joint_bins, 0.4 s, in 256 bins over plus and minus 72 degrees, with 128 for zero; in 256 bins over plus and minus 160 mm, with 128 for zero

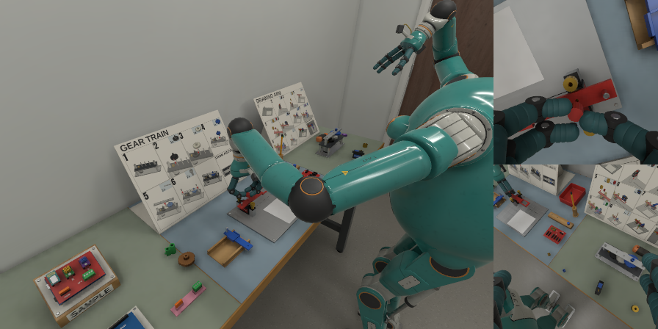R joints 66 91 13 136 -56 90 -48, 287 -199 406, 45 44 -78, 61 -79 -9, 126, tips 0 -75 146, 12 74 147, -12 74 147. L joints 49 69 -25 91 -100 101 90, 470 400 78, -4 -6 -100, 42 90 -7, 2, tips 0 12 129, 12 -11 132, -12 -4 128. Torso joints 466. Base. Camera 31 897 589, 57 -64 -51, -76 -65 -2

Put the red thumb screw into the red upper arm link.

128 128 128 128 128 128 128 255 128 128 128 128 128 128 128 128 128 127 127 127 128 127 127 128 0 128 128 128 128 128 128 128 128 128 128 128 128 128
